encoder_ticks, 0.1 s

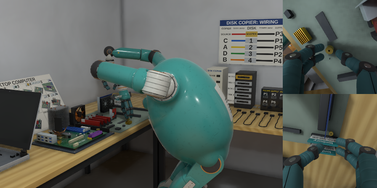R joints 86 99 -49 92 -78 98 -156, 480 -472 138, -2 0 -100, 99 -10 -2, 24, tips 0 -21 146, 12 20 146, -12 20 147. L joints 130 6 -88 81 -67 82 46, 306 -178 29, -18 12 -98, 59 -78 -20, 23, tips 0 20 145, 12 -19 147, -12 -19 147. Torso joints 378. Base. Camera -87 1540 500, 17 -97 -19, -98 -18 -1
3028,3178,1485,3091,1158,3160,271,24,0,-21,146,12,20,146,-12,20,147,3529,2115,1051,2969,1281,2976,2574,23,0,20,145,12,-19,147,-12,-19,147,378,0,0,2048

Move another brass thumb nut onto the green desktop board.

3028,3178,1485,3091,1159,3160,270,24,0,-21,146,12,20,146,-12,20,147,3520,2109,1042,2964,1271,2968,2571,23,0,20,145,12,-20,147,-12,-19,147,378,0,0,2048
